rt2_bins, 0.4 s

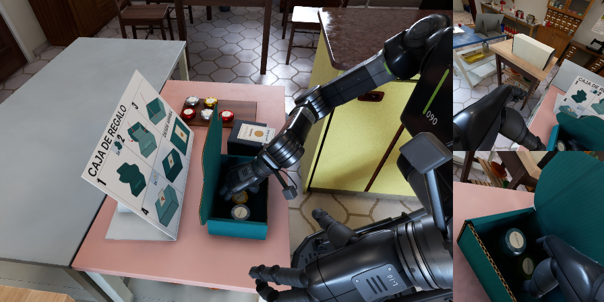R 486 -50 21, 4 -19 -98, 98 20 0, 49, tips 16 14 124, 23 78 125, 6 77 125, -10 43 56, -22 42 51. L 440 248 336, 33 -65 -68, -76 -61 21, 96, tips 15 12 123, 21 -106 124, 4 -106 125, -13 -107 122, -28 -104 102. Base. Camera 523 415 687, -1 -70 -71, -100 3 -2

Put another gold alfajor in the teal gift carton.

0 128 128 128 128 128 128 116 126 114 130 129 135 129 128 136 130 128 128 128 128 128 128 128 128 128 128 128 128 0 128 128 128 128 128 128 128 128 128 128 128 128 128 128 128 128 128 128
